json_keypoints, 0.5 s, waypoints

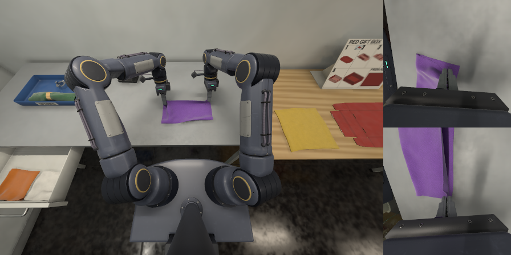R 532 -104 886, -36 -3 -93, 93 9 -36, 2. L 508 157 886, -36 -3 -93, 93 9 -36, 2. Base. Head 0 63. Camera 37 0 1487, 45 0 -89, 0 -100 0
{"right": {"points": [574.4, -100.1, 998.2, 521.5, -104.9, 890.1, 541.6, -103.0, 882.4]}, "left": {"points": [550.2, 160.5, 997.8, 517.7, 157.7, 881.8, 497.5, 155.7, 889.6]}, "base": [0.0, 0.0, 0.000], "head": [-0.002, 1.100]}

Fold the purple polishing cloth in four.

{"right": {"points": [578.1, -99.5, 991.1, 525.4, -104.3, 883.0, 543.9, -102.6, 875.7]}, "left": {"points": [554.2, 161.8, 991.1, 518.9, 158.3, 876.1, 500.4, 156.4, 883.5]}, "base": [0.0, -0.2, 0.000]}
